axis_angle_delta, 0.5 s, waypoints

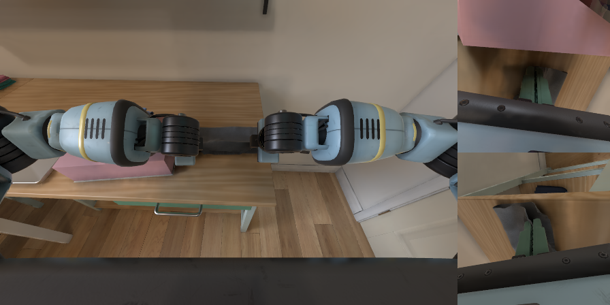R 531 -102 26, 57 1 -82, -82 1 -57, 2. L 521 133 25, 56 20 -81, 82 2 57, 2. Base. Head 0 52. Camera 201 0 407, 62 0 -79, 0 -100 0

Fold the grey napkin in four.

right position: -0.2 0.0 0.2; rotation: -0.74 0.35 -0.57 0.1; gripper: 2.1
left position: -0.2 0.0 0.2; rotation: 0.96 -0.27 0.03 0.2; gripper: 2.1
base: 0.0 0.0 0.0
head: -0.1 0.0
